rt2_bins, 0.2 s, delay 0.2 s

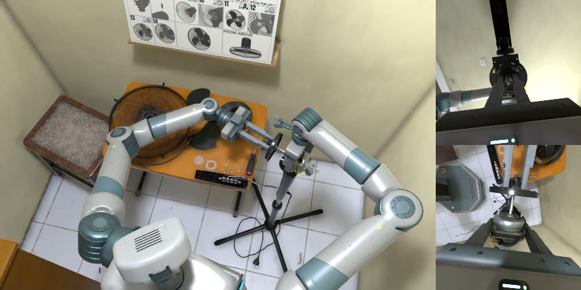R 606 -160 982, 0 -1 -100, 98 -18 1, 81. L 624 -59 987, -17 -99 0, 99 -17 0, 26. Base. Camera -2 -182 2259, 39 20 -90, 41 -91 -3

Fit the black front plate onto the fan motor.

0 128 128 128 128 128 128 113 128 128 128 128 128 128 254 128 128 128
